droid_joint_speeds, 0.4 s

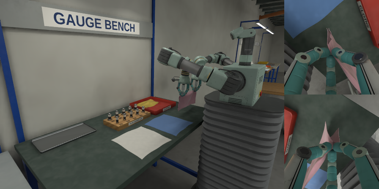R joints 111 44 -100 128 -113 102 54, 400 -178 1037, 10 -1 -100, -99 4 -10, 4, tips 0 -9 147, 8 7 147, -9 6 147. L joints 113 18 -102 117 -106 91 66, 407 28 1037, 10 -1 -99, 99 -4 10, 5, tips 0 9 147, 9 -7 147, -9 -7 147. Torso joints 374. Base. Camera -192 1156 1372, 64 -72 -26, -75 -67 0

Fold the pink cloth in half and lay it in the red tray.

[0.00, 0.00, 0.00, 0.00, 0.00, 0.00, 0.00, 1.00, 0.000, 0.000, 0.000, 0.000, 0.000, 0.000, 0.000, 0.000, 0.000, 0.00, 0.00, 0.00, 0.00, 0.00, 0.00, 0.00, 1.00, 0.000, 0.000, 0.000, 0.000, 0.000, 0.000, 0.000, 0.000, 0.000, 0.000, 0.000, 0.000, 0.000]
